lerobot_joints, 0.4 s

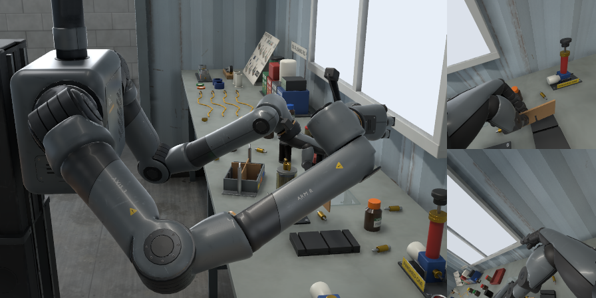R joints 35 45 -15 92 -79 47 -138, 615 -66 403, -8 97 -22, 100 7 -7, 96, tips 17 -13 122, 29 106 123, 6 107 125, -18 107 121. L joints 17 16 -14 111 12 -81 45, 609 160 161, 8 -34 -94, -97 -23 0, 0, tips 17 -37 123, 24 -51 125, 6 -52 124, -13 -41 57. Torso joints 688. Base. Camera 305 -1102 692, 4 94 -33, 100 -5 0
{"right_j1.pos": 34.5, "right_j2.pos": 45.1, "right_j3.pos": -15.1, "right_j4.pos": 91.6, "right_j5.pos": -79.2, "right_j6.pos": 47.5, "right_j7.pos": -138.4, "right_grip.pos": 100, "right_thumb_x.pos": 16.8, "right_thumb_y.pos": -12.7, "right_thumb_z.pos": 121.9, "right_index_x.pos": 29.1, "right_index_y.pos": 106.0, "right_index_z.pos": 123.5, "right_middle_x.pos": 5.6, "right_middle_y.pos": 107.0, "right_middle_z.pos": 124.6, "right_ring_x.pos": -18.0, "right_ring_y.pos": 106.8, "right_ring_z.pos": 121.1, "left_j1.pos": 17.0, "left_j2.pos": 15.8, "left_j3.pos": -13.9, "left_j4.pos": 111.1, "left_j5.pos": 12.3, "left_j6.pos": -81.1, "left_j7.pos": 45.2, "left_grip.pos": 0, "left_thumb_x.pos": 16.5, "left_thumb_y.pos": -36.8, "left_thumb_z.pos": 123.4, "left_index_x.pos": 23.8, "left_index_y.pos": -50.8, "left_index_z.pos": 124.8, "left_middle_x.pos": 5.6, "left_middle_y.pos": -52.1, "left_middle_z.pos": 123.7, "left_ring_x.pos": -13.4, "left_ring_y.pos": -41.4, "left_ring_z.pos": 57.5, "t1.pos": 688.4, "forward.pos": 0.0, "left.pos": 0.0, "turn_left.pos": 0.0}

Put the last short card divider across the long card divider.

{"right_j1.pos": 34.5, "right_j2.pos": 45.1, "right_j3.pos": -15.2, "right_j4.pos": 91.6, "right_j5.pos": -79.3, "right_j6.pos": 47.4, "right_j7.pos": -138.5, "right_grip.pos": 100, "right_thumb_x.pos": 16.8, "right_thumb_y.pos": -12.7, "right_thumb_z.pos": 121.9, "right_index_x.pos": 29.1, "right_index_y.pos": 105.9, "right_index_z.pos": 123.5, "right_middle_x.pos": 5.6, "right_middle_y.pos": 107.0, "right_middle_z.pos": 124.6, "right_ring_x.pos": -18.0, "right_ring_y.pos": 106.8, "right_ring_z.pos": 121.1, "left_j1.pos": 16.7, "left_j2.pos": 18.4, "left_j3.pos": -6.6, "left_j4.pos": 122.8, "left_j5.pos": 9.7, "left_j6.pos": -95.7, "left_j7.pos": 52.2, "left_grip.pos": 0, "left_thumb_x.pos": 18.6, "left_thumb_y.pos": -51.3, "left_thumb_z.pos": 118.5, "left_index_x.pos": 22.9, "left_index_y.pos": -41.7, "left_index_z.pos": 121.4, "left_middle_x.pos": 5.6, "left_middle_y.pos": -47.8, "left_middle_z.pos": 121.3, "left_ring_x.pos": -13.4, "left_ring_y.pos": -42.4, "left_ring_z.pos": 56.3, "t1.pos": 689.0, "forward.pos": 0.0, "left.pos": 0.0, "turn_left.pos": 0.0}
